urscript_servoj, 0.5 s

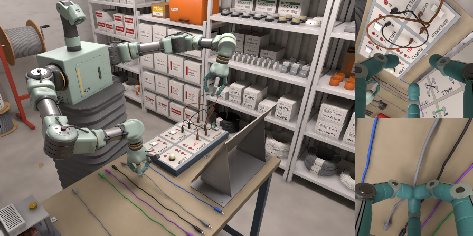R joints 79 35 -102 111 -132 86 -14, 443 -133 44, 2 5 -100, -38 -92 -6, 0, tips 0 -9 134, 6 4 134, -6 4 134. L joints 100 34 -92 52 -119 130 24, 594 301 290, -16 -19 -97, 61 75 -25, 49, tips 0 33 147, 28 -16 147, -28 -16 147. Torso joints 449. Base. Camera 1012 -833 841, -41 76 -50, 88 47 -1
servoj([1.3775, 0.6114, -1.7866, 1.9295, -2.2996, 1.5095, -0.2506]) # right
rq_move(255) # right
set_thumb([0.000, -0.009, 0.134]) # right
set_index([0.006, 0.004, 0.134]) # right
set_middle([-0.006, 0.004, 0.134]) # right
servoj([1.7518, 0.6018, -1.6076, 0.9061, -2.0803, 2.2653, 0.4189]) # left
rq_move(167) # left
set_thumb([0.000, 0.033, 0.147]) # left
set_index([0.028, -0.016, 0.147]) # left
set_middle([-0.028, -0.016, 0.147]) # left
set_torso([0.449])
set_base([0.000, 0.000, 0.0000])

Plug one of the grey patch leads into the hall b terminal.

servoj([1.4886, 0.7580, -1.4928, 1.9411, -2.2127, 1.5382, 0.1115]) # right
set_thumb([0.000, -0.001, 0.128]) # right
set_index([-0.003, -0.002, 0.126]) # right
set_middle([0.004, -0.003, 0.126]) # right
servoj([1.7432, 0.6039, -1.5897, 0.9452, -2.0753, 2.2628, 0.4704]) # left
rq_move(166) # left
set_middle([-0.028, -0.016, 0.146]) # left
set_base([0.000, 0.000, -0.0001])
